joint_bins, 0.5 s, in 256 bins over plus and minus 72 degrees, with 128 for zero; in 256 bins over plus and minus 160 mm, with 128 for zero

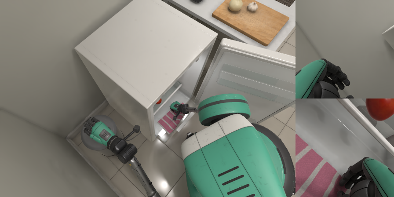R joints 14 14 20 37 -20 -4 52, 245 -484 116, -14 3 -99, 68 -72 -12, 10, tips 16 36 123, 21 59 125, 4 62 124, -12 62 121, -28 63 109. L joints 78 -3 -48 89 8 -43 27, 691 -209 804, 55 -46 -70, -54 44 -72, 20, tips 15 -29 125, 21 -64 125, 4 -64 125, -12 -65 122, -28 -68 109. Torso joints 21. Camera 425 42 1637, 2 -40 -92, -100 5 -5

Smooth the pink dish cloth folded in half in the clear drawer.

144 126 152 103 115 141 113 29 128 126 129 128 128 128 128 127 128 128 127 128 128 127 128 128 128 128 128 128 128 128 54 128 128 128 128 128 128 128 128 128 128 128 128 128 128 128 128
